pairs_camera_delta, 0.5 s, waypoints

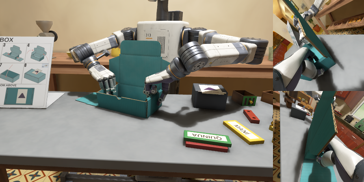R -104 12 795, 25 93 27, 66 4 -75, 0, tips 11 42 122, 17 51 126, 6 45 63, -11 44 56, -22 41 49. L 65 36 694, -14 91 39, 83 32 -45, 14, tips 17 -27 124, 15 -62 124, 6 -50 70, -10 -43 56, -22 -42 51. Base. Camera 287, 1 -95 -31

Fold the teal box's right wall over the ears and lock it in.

R: position x=+1 y=+8 z=+4 rotation rx=+1.4 ry=-0.5 rz=-0.7 grip=+1 thumb thumb_x=+10 thumb_y=+25 thumb_z=-12 index index_x=+5 index_y=-27 index_z=-14 middle middle_x=+0 middle_y=+0 middle_z=+0 ring ring_x=+0 ring_y=-1 ring_z=+0 little little_x=+0 little_y=+0 little_z=+1 | L: position x=+2 y=-2 z=+1 rotation rx=-2.1 ry=-1.2 rz=-4.2 grip=+4 thumb thumb_x=+0 thumb_y=+3 thumb_z=+0 index index_x=+0 index_y=-3 index_z=+0 middle middle_x=+0 middle_y=+0 middle_z=+1 ring ring_x=+0 ring_y=+0 ring_z=+0 little little_x=+1 little_y=+1 little_z=+1 | base forward=+0 left=+0 turn_left=+0.0
